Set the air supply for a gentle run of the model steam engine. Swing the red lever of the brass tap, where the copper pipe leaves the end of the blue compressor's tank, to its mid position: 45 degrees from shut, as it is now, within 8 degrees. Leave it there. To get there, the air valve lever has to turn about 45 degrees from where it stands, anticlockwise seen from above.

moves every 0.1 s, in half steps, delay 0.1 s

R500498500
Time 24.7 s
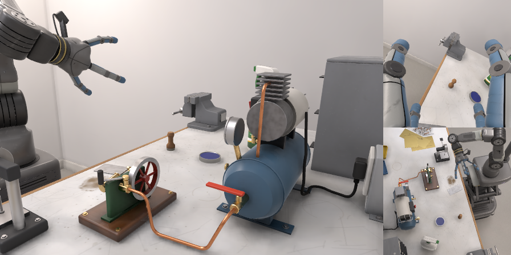C515 R444513433536530588580538454126t500427623i572500623m500572623r428500623e381476432

Rt500506503i497500501m500497501r503500501
Rt500526508i483500506m500483506r517500506
Rt500554507i465500509m500465509r535500509
Rt500573494i455500506m500455506r545500506
Rt500569480i459500502m500459502r541500502
hold
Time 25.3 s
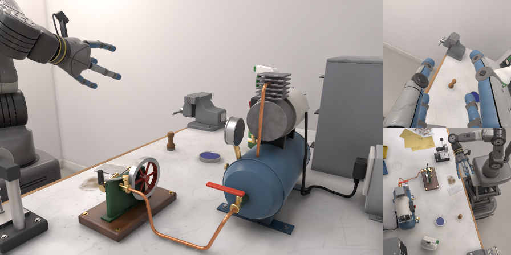C515 R444513433536530588580538454052t500479632i544500632m500544632r456500632e381476432

hold
Rt500507494m500494499
Rt500506495m500495499
R503500497499502502500t500505496
R508498490497506501500
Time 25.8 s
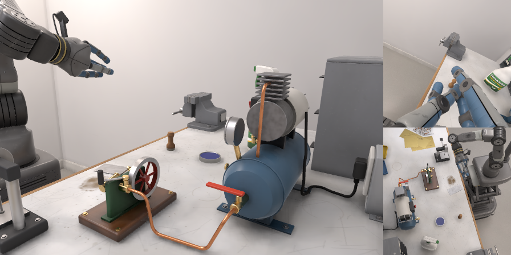C515 R444513433536530588580538454000t500518615i518500631m500524632r482500631e381476432

R518498477495514502500t500503497m500496499
R528498464493524506500
R536498452493530508500t500505495m500497499
R542500444490534509500t500507494m500495499
R548502440487536510500
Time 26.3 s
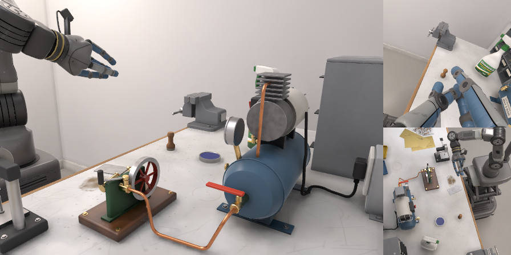C515 R450513425549536580570539440000t500518615i518500631m500523631r482500631e381476431

R551502438487536510500
R551504437490536509500
R554506435490536509500m500495499
R556510436488536508500t500505495
R555512438488536508500
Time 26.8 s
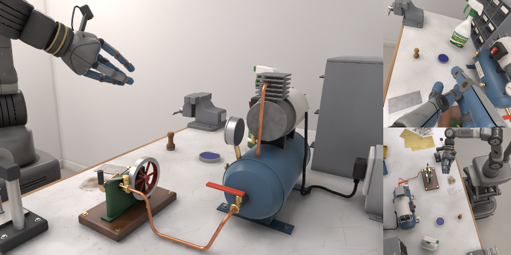C515 R465514407568548555542537417000t500519614i518500631m500524631r482500631e383477428

R555516438490536509500t500504496
R557520439487536510500t500505495m500495498
R558524441487536510500
R557526445488536508500t500506494m500494498
R557530450488536508500t500505495m500497499
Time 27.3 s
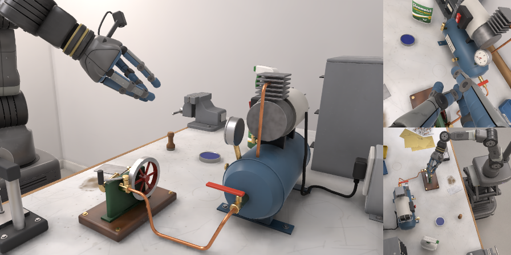C515 R480520389576559525509529405000t500520613i518500631m500523631r482500631e390480424

R555536453489536511500t500504496
R554542457489536511500t500505495
R552546461488536508500t500503497
R549550468488534508500t500502498
R544550477490532509500t500503498
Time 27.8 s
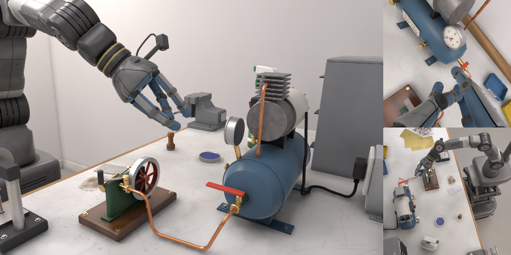C515 R495531375574567493474518405000t500521612i518500631m500524630r482500631e400485421

R532542485491526507500t500502498
R520528493494516504500t500503497
R510514497497508501500
hold
hold
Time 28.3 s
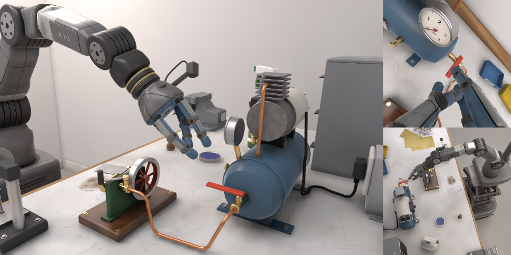C515 R504540370567569474455511411000t500520612i518500631m500524630r482500631e408490421

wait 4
R497496501
hold
hold
hold
R499504502
R501514503
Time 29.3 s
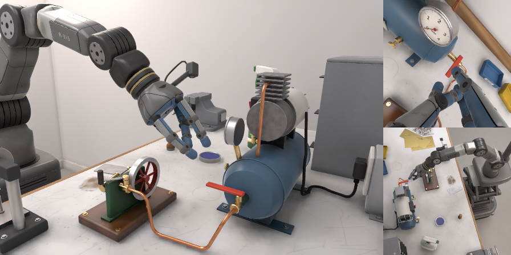C515 R503540370567569474455510411000t500520612i518500631m500524630r482500631e407490421

R504528501
R507540503
R510548502
R513550499
R517546496
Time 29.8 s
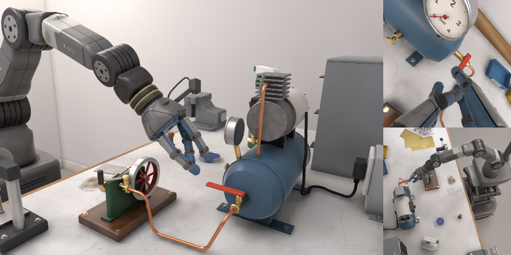C515 R505549371567569474455511411000t500520612i518500631m500524630r482500631e410492420

R517538494
R515528489
R508516486
R498506484500498500500
R490500481500496500500t500503497
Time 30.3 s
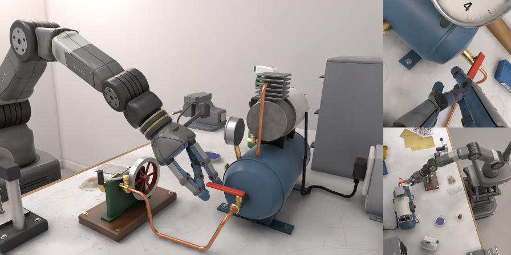C515 R509559368567569474455510411000t500520612i518500631m500524630r482500631e415498417

R487498480500494500500t500503498
R486496477498492499500t500503497
R482498469500490500500t500503497i500500499
R481498462501490498500t500504496i500500499
R482496458501488498500t500503497
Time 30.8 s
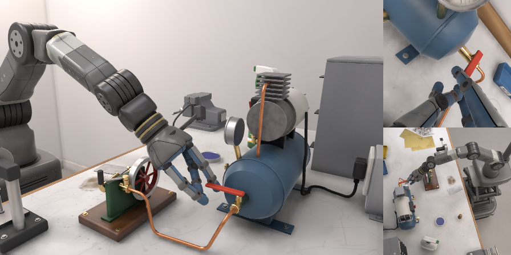C515 R507560365568570479462509408000t500520612i518500631m500524630r482500631e414499414

R487496458501486498500i502500501
R490496461501484498500
R492496462501486498500
R495498464500488500500i503500501
R496498468500492500500i504500501
